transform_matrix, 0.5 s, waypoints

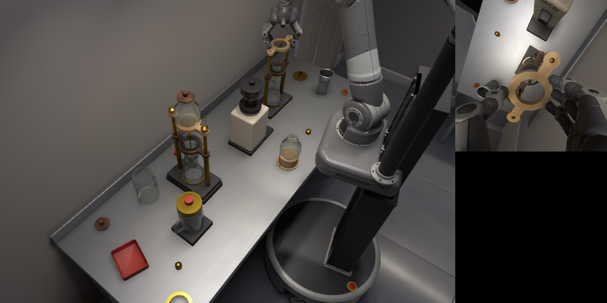R 477 -358 1148, 1 1 -100, 98 22 1, 83, tips 0 -56 176, 30 42 178, 0 50 178, -30 42 178. Base. Camera 123 1011 2064, 26 -59 -77, -91 -41 1
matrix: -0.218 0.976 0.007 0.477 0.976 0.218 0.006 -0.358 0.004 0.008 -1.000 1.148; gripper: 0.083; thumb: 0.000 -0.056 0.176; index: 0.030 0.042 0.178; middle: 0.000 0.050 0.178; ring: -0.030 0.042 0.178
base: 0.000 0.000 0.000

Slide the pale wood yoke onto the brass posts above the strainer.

matrix: -0.218 0.976 0.008 0.477 0.976 0.218 0.004 -0.358 0.002 0.009 -1.000 1.138; gripper: 0.069; thumb: 0.000 -0.048 0.176; index: 0.030 0.038 0.177; middle: 0.000 0.041 0.178; ring: -0.030 0.040 0.177
